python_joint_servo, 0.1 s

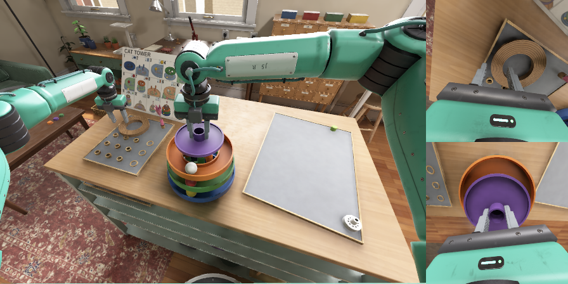R joints 108 13 -99 98 -73 83 -93, 522 42 203, 0 1 -100, -8 -100 -1, 34. L joints 90 35 -103 45 99 -80 10, 778 432 53, 0 1 -100, 1 -100 -1, 46. Torso joints 626. Base. Camera 138 2 559, 70 0 -71, 0 -100 0
right.servo_j([1.892, 0.232, -1.720, 1.704, -1.277, 1.453, -1.627])
right.gripper.move(0.034)
left.servo_j([1.572, 0.617, -1.804, 0.789, 1.721, -1.401, 0.166])
left.gripper.move(0.046)
torso.move(0.626)
base.move(0.000, 0.000, 0.000)

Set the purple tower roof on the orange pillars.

right.gripper.move(0.050)
left.servo_j([1.543, 0.611, -1.797, 0.776, 1.713, -1.379, 0.162])
